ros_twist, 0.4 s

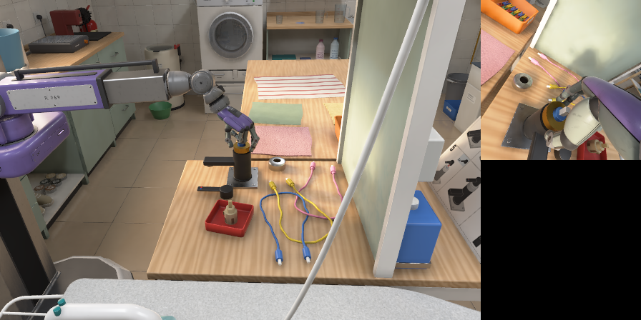R 797 -2 127, 0 0 -100, 95 -30 0, 55, tips 15 11 122, 25 81 123, 7 81 123, -8 28 67, -17 31 58. Base. Camera 860 -1009 670, -6 86 -51, 100 5 -3

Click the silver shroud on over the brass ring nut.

twist: {linear: {x: 0.000, y: 0.001, z: 0.033}, angular: {x: 0.00, y: 0.00, z: 0.00}}
gripper: {position: 0.066}
thumb: {thumb_x: -0.001, thumb_y: -0.005, thumb_z: 0.000}
index: {index_x: -0.001, index_y: 0.009, index_z: 0.000}
middle: {middle_x: 0.000, middle_y: 0.011, middle_z: 0.000}
ring: {ring_x: -0.002, ring_y: 0.004, ring_z: 0.016}
little: {little_x: -0.001, little_y: -0.001, little_z: 0.018}
cmd_vel: {linear: {x: 0.000, y: 0.000}, angular: {z: 0.000}}
